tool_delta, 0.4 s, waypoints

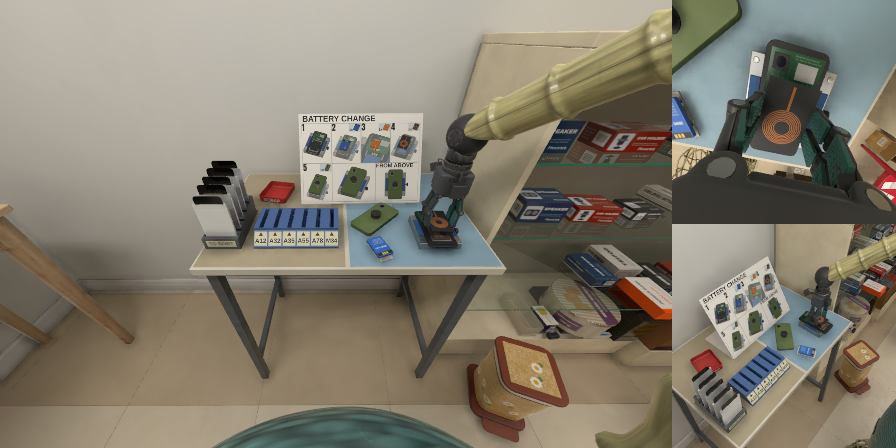R 291 401 527, 0 100 0, 100 0 -4, 58. Base. Camera 468, 0 63 78, 100 0 0

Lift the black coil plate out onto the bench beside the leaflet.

R574503496500500553487 B500500500
